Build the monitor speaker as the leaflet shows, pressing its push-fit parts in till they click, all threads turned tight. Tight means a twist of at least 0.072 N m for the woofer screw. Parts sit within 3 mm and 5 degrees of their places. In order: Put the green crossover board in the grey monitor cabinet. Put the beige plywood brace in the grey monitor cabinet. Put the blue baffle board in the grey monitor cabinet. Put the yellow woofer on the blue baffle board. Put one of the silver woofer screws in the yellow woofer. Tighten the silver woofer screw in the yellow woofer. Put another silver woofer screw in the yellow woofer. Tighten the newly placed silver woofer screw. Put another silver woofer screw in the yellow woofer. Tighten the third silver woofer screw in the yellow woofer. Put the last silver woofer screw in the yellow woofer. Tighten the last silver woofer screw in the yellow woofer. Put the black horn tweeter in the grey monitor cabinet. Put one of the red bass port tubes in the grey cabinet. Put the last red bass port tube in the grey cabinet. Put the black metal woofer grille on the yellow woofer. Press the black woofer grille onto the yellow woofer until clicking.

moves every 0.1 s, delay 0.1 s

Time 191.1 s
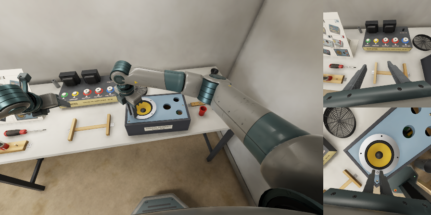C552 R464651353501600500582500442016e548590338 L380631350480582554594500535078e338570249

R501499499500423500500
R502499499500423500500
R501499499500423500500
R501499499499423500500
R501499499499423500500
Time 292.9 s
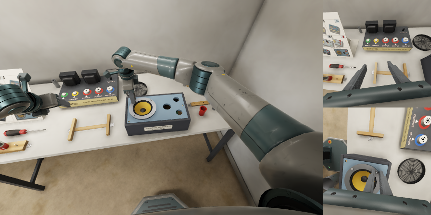C552 R461650376500600500476500597016e539579340 L380631349480582554594500535078e338570249

R502499499500422500500
R501498499500422500500
R501499498500422500500
R501499499500423500500e497497500
R501500499500423500500
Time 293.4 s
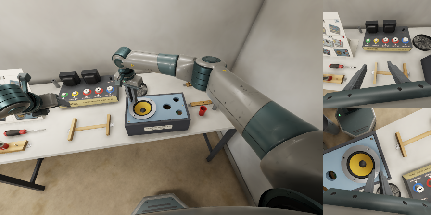C552 R461650376500600500404500528016e539576341 L380631349480582554594500535078e338570249

R501501499500423500500
R501501499500426500500
R501500499500446500500
R501500499500468500500
hold
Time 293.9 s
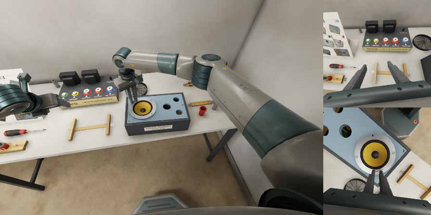C552 R461651376500600500424500435016e540574342 L380631349480582554594500535078e338570249

hold
hold
hold
R501498498500500500484
hold
hold
